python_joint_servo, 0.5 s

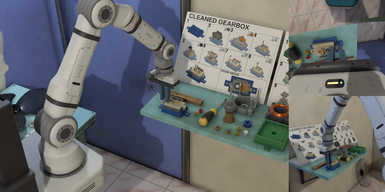R joints 7 27 112 0 42 167, 543 -55 51, -1 0 -100, -11 99 0, 13. Torso joints 464. Camera -559 -1036 1108, 58 58 -58, 68 -73 -5
arm.servo_j([0.115, 0.464, 1.949, 0.003, 0.736, 2.911])
arm.gripper.move(0.013)
torso.move(0.464)

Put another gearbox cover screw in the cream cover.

arm.servo_j([0.112, 0.460, 1.899, -0.001, 0.792, 2.713])
arm.gripper.move(0.022)
